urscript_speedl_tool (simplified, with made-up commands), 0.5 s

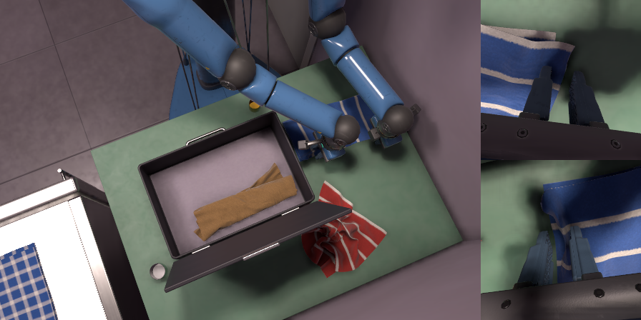R 239 1320 333, -14 99 0, -39 -6 92, 24. L 423 1321 381, 7 99 9, 39 6 -92, 24. Base. Camera 1339, 0 97 22, 100 0 0

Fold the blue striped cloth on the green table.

right: speedl(in_tool([0.000, -0.041, -0.001, 0.00, 0.00, 0.00]), a=5)
right: rq_move(191)
left: speedl(in_tool([0.001, 0.028, -0.002, 0.00, 0.00, 0.00]), a=5)
left: rq_move(190)
set_base([0.000, 0.000, 0.000])
